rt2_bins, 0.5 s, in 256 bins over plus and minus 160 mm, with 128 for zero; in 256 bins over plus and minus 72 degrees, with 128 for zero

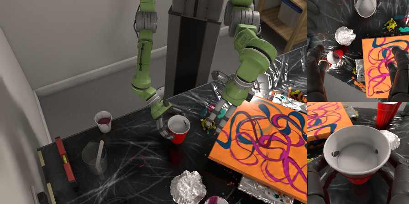R 530 93 101, 39 80 -46, 89 -45 -2, 71, tips 18 -44 147, 18 43 147, -18 39 146, -18 -40 146. L 587 245 376, 7 -14 -99, -95 29 -11, 126, tips 18 74 147, 18 -74 147, -18 -74 147, -18 74 147. Camera 1188 201 1152, -58 -19 -79, -32 95 1

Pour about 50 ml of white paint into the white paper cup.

0 112 53 130 131 137 117 142 128 128 128 128 128 128 128 128 128 128 128 128 128 128 128 128 128 128 0 128 128 128 128 128 128 128 128 128 128 128 128
